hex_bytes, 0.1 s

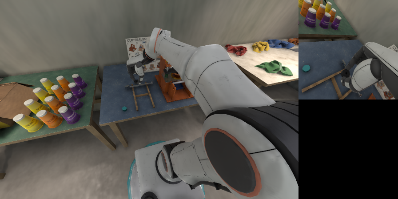R -82 411 504, -3 100 1, -78 -3 63, 12, tips 22 43 176, 22 89 178, 10 64 89, -15 61 80, -31 60 73. Base. Head -15 50. Camera 587, 0 77 64, 100 0 0

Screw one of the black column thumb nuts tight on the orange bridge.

71E7B27517FB80F824FFF800800800800800800800800800800800800800800800800800800800800
